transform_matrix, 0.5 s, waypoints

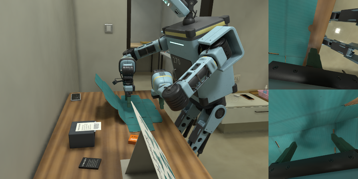R 417 -85 825, 0 1 -100, -12 -99 -1, 108. L 227 38 824, -14 2 -99, -98 12 14, 0. Base. Camera 718 1097 1333, -26 -91 -33, -96 27 2
right matrix: 0.992 -0.123 -0.004 0.417 -0.123 -0.992 0.009 -0.085 -0.005 -0.009 -1.000 0.825; gripper: 0.108
left matrix: -0.120 -0.983 -0.138 0.227 -0.993 0.119 0.016 0.038 0.001 0.139 -0.990 0.824; gripper: 0.000
base: 0.000 0.000 0.000

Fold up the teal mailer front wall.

right matrix: 0.992 -0.124 -0.006 0.414 -0.124 -0.992 0.010 -0.084 -0.007 -0.009 -1.000 0.816
left matrix: -0.108 -0.985 -0.135 0.226 -0.994 0.107 0.014 0.038 0.000 0.136 -0.991 0.816
